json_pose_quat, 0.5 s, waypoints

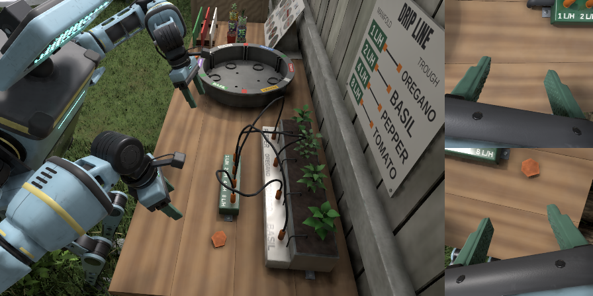R 492 -237 193, 35 16 -92, 41 -91 0, 69. L 496 176 195, 37 -8 -93, -22 -98 0, 70. Base. Camera 626 -629 771, -4 71 -71, 100 7 2
{"right": {"position": [0.492, -0.237, 0.193], "rotation": [0.043, -0.959, -0.205, -0.192], "gripper": 0.069}, "left": {"position": [0.496, 0.176, 0.195], "rotation": [0.020, 0.976, -0.110, 0.190], "gripper": 0.070}, "base": [0.000, 0.000, 0.000]}

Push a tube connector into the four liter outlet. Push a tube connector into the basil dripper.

{"done": true}
